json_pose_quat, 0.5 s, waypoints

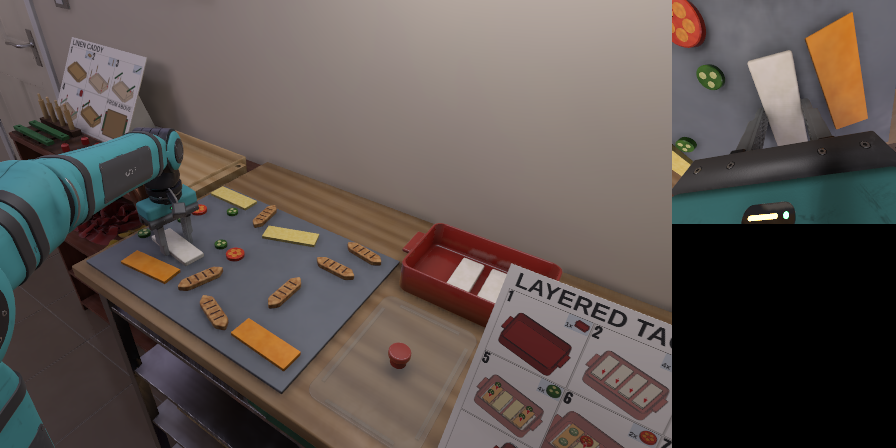R 370 461 22, 0 0 -100, -97 -24 0, 47. Camera 208 -360 620, 48 67 -57, 82 -56 3
{"arm": {"position": [0.370, 0.461, 0.022], "rotation": [0.000, 0.787, -0.617, 0.001], "gripper": 0.047}}

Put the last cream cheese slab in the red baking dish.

{"arm": {"position": [0.405, 0.432, 0.104], "rotation": [0.001, 0.763, -0.646, 0.001], "gripper": 0.043}}
